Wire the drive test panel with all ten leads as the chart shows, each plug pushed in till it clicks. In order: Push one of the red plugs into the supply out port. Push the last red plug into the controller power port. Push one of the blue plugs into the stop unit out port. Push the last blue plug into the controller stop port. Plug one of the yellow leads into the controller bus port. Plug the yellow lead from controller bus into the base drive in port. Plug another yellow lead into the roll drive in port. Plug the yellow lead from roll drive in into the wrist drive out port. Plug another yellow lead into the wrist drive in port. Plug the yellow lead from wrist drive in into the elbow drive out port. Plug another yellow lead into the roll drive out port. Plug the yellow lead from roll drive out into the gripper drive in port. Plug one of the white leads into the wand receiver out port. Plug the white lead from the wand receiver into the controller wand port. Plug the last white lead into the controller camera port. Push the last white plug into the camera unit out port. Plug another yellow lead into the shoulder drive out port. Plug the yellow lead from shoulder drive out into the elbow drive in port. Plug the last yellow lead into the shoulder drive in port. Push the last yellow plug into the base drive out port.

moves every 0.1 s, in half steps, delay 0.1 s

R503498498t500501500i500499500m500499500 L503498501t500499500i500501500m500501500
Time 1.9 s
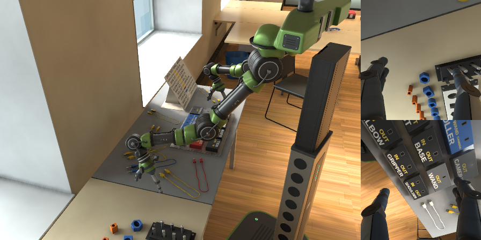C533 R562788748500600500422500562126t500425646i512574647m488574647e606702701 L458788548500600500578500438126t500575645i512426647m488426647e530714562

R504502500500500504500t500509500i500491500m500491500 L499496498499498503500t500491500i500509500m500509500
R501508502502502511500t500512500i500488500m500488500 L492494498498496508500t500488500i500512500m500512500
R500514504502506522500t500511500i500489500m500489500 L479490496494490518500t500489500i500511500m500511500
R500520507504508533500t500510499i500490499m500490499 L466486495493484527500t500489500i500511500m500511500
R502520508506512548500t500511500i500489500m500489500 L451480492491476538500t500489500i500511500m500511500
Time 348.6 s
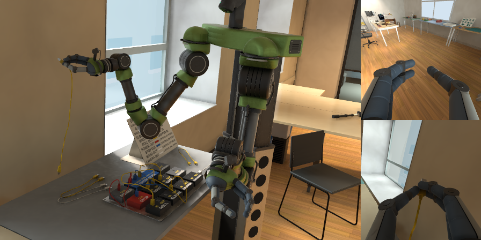C517 R385569645402490481487461591002t500489644i512503643m488514647e472646682 L546627463533535412406508468024t500521645i512480647m488480646e569659582

hold
hold
hold
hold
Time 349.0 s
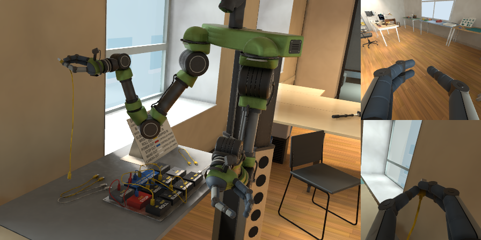C517 R385569645402490481487461591002t500489644i512503643m488514647e472646682 L546627463533535412406508468024t500521645i512480647m488480646e569659582

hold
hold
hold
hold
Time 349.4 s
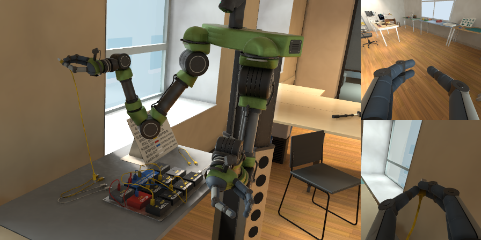C517 R385569645402490481487461591002t500489644i512503643m488514647e472646682 L546627463533535412406508468024t500521645i512480647m488480646e569659582

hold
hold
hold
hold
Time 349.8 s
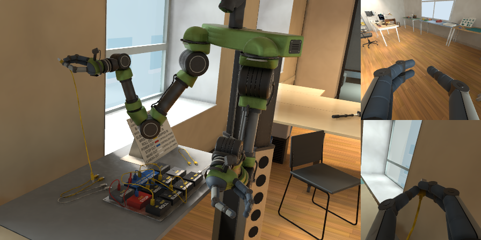C517 R385569645402490481487461591002t500489644i512503643m488514647e472646682 L546627463533535412406508468024t500521645i512480647m488480646e569659582

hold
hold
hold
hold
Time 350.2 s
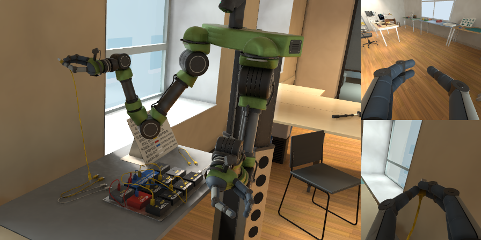C517 R385569645402490481487461591002t500489644i512503643m488514647e472646682 L546627463533535412406508468024t500521645i512480647m488480646e569659582

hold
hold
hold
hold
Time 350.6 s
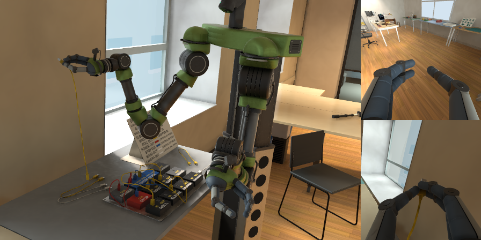C517 R385569645402490481487461591002t500489644i512503643m488514647e472646682 L546627463533535412406508468024t500521645i512480647m488480646e569659582

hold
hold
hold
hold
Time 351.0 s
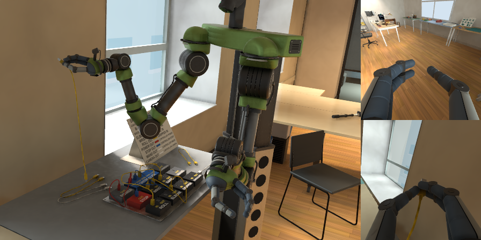C517 R385569645402490481487461591002t500489644i512503643m488514647e472646682 L546627463533535412406508468024t500521645i512480647m488480646e569659582

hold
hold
Rt500507497
hold
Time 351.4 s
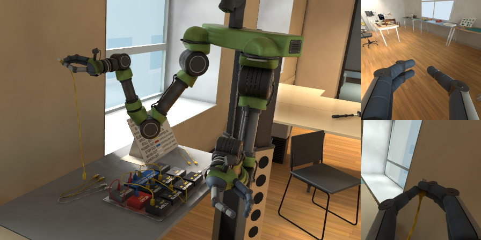C517 R385569645402490481487461591002t500489644i512503643m488514647e472646682 L546627463533535412406508468024t500521645i512480647m488480646e569659582

hold
hold
hold
hold
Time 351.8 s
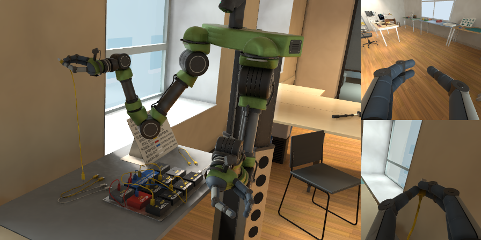C517 R385569645402490481487461591003t500489644i512503643m488514647e472646682 L546627463533535412406508468024t500521645i512480647m488480646e569659582

R503500500
R505504490500496497500
R507510478500494494500
R511520452503486489500
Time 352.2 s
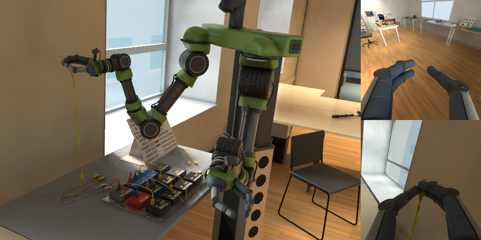C517 R385570644402490480486461591003t500489644i512503643m488514647e472646682 L546627463533535412406508468024t500521645i512480647m488480646e569659582

R518532430505480485500
R528542405507474478500
R537550389509470474500
R545554379510466472500
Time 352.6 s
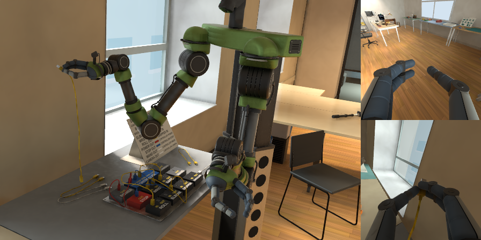C517 R387575633405499470473460588003t500489644i512503643m488514647e472646679 L546627463533535412406508468024t500521645i512480647m488480646e569659582

R554558380513466472500t500509496i500499500m500484493
R557562390514464474500t500512495i500497499m500482492
R559568404517462477500t500515493i500495497m500479490
R558580430517458480500t500517492i500493497m500477489
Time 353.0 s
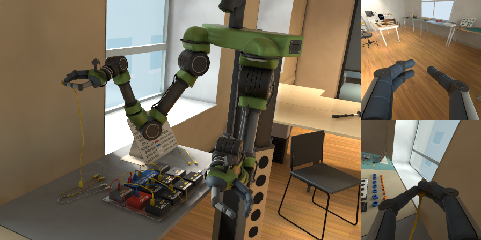C517 R395585613413515454452460578001t500489644i512502642m488514647e473645673 L546627463533535412406508468024t500521645i512480647m488480646e569659582

R555590456516454485500t500519490i500493496m500475487
R553600485513450491500t500521489i500493496m500473486
R552604507507448496500i500494497
R555602526501446499500i500494497m500472485
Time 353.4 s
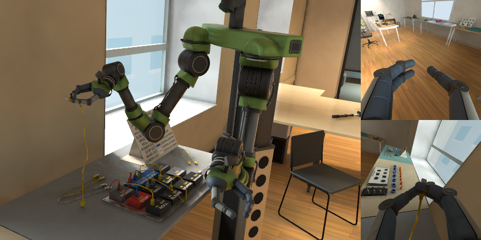C517 R404600605428526436432458560000t500490644i512498640m488514647e477647674 L546627463533535412406508468024t500521645i512480647m488480646e569659582

R559596533496448501500
R561584532493452501500
R561574523493460504500
R553566509497472508500
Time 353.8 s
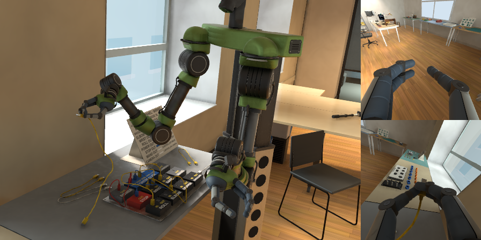C517 R414615609448525419418459540000t500490644i512497640m488514647e485653683 L546627463533535412406508468024t500521645i512480647m488480646e569659582

R548562494501482513500t500518491i500496498m500473487
R542560484506490516500t500512495i500501501m500478490
R538560477510494518500t500506498i500505502m500482492
R537558475513496518500i500505502
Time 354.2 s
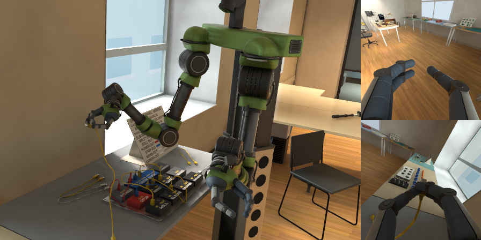C517 R421625608455522414417453531000t500490644i512498641m488514647e494657687 L546627463533535412406508468024t500521645i512480647m488480646e569659582

R537558475514498519500m500483493
R539556478516498521500t500508497
R541558480517496522500
R543556483516494524500
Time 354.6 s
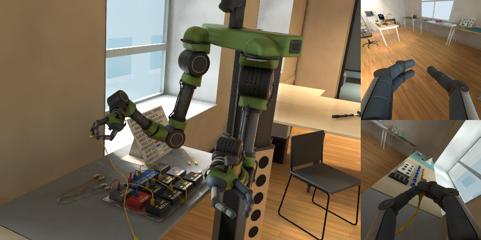C517 R427634604454524415422442526002t500489645i512502642m488514647e502659688 L546627463533535412406508468024t500521645i512480647m488480646e569659582

R545554484517494525500
R545554487517494525500
R544554490518492524500
R547554493518490524500
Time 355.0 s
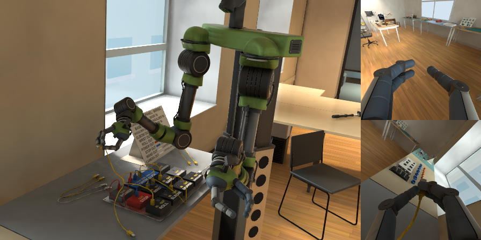C517 R433643601453525415430431518002t500489645i512502642m488514647e510660690 L546627463533535412406508468024t500521645i512480647m488480646e569659582

R548554494520490525500
R548552497520488525500
R550550499520488528500
R551548503520486528500
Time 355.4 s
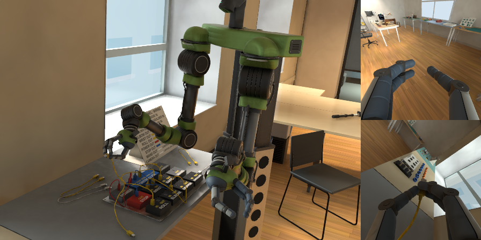C517 R441652600454528416440420506002t500489645i512502642m488514647e516661694 L546627463533535412406508468024t500521645i512480647m488480646e569659582

R552548504520486528500
R552546507521484527500
R551548509521484527500
R550544511522482528500
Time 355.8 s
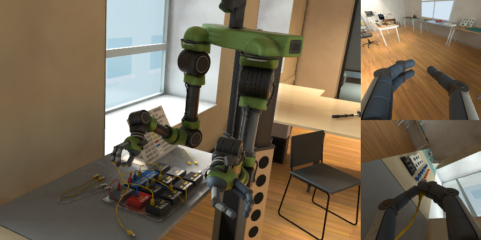C517 R449659600457530415453412493002t500489645i512502642m488514647e523661699 L546627463533535412406508468024t500521645i512480647m488480646e569659582

R550544514521482530500
R552542516521480530500
R553542517521480530500
R553540520524478530500
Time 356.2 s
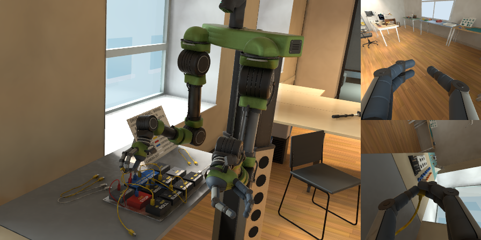C517 R456667602460534415468408478002t500489645i512502642m488514647e528661704 L546627463533535412406508468024t500521645i512480647m488480646e569659582

R550540523524478530500
R548538524524476530500
R548536527522474531500
R547534528522474531500
